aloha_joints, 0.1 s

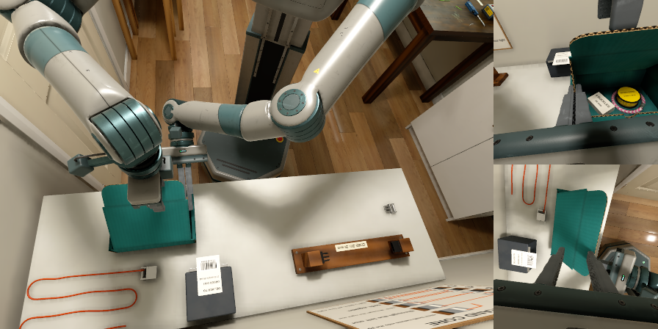R joints 70 28 -72 92 -110 97 125, 655 -135 214, 5 1 -100, -90 -42 -5, 48. L joints 64 -15 -122 72 -160 105 135, 630 -84 87, 83 40 -40, 45 -89 4, 2. Torso joints 846. Base. Camera 780 21 782, -43 2 -90, -27 95 15
[1.122, -0.261, -2.137, 1.263, -2.796, 1.837, 2.359, 0.01, 1.218, 0.483, -1.253, 1.604, -1.920, 1.688, 2.174, 0.37, 0.846, 0.000, 0.000, 0.000]

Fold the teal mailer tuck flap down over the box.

[1.121, -0.261, -2.138, 1.260, -2.797, 1.837, 2.360, 0.00, 1.184, 0.480, -1.262, 1.615, -1.938, 1.671, 2.214, 0.37, 0.846, 0.000, 0.000, 0.000]
